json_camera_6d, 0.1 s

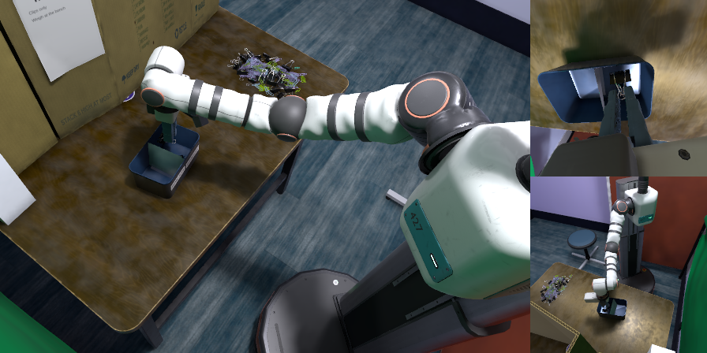R -235 -100 905, -17 56 81, 18 -79 59, 11. Camera 822, 14 -54 -83
{"arm": {"position": [-0.235, -0.100, 0.905], "rotation": [-0.969, -0.244, -0.034, 0.178, -0.788, 0.589], "gripper": 0.011}}

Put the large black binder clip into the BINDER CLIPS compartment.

{"arm": {"position": [-0.240, -0.081, 0.935], "rotation": [-0.968, -0.247, -0.037, 0.180, -0.793, 0.582], "gripper": 0.000}}
